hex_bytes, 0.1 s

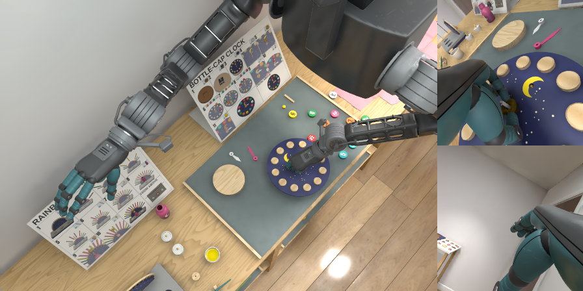R -328 790 232, -40 67 -62, -44 -74 -52, 96, tips 15 -12 123, 21 106 124, 4 106 125, -13 107 122. L 188 1396 534, 1 100 -1, 93 0 37, 10, tips 18 -29 107, 18 -63 108, 7 -45 63, -10 -43 56. Base. Camera 1439, -7 91 41, 100 8 0

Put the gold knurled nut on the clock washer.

8008008008008008000008008008008008008008008008008008008007FF7FB8057FC805A43FFF7F97F4800800800800800800800800800800800800800
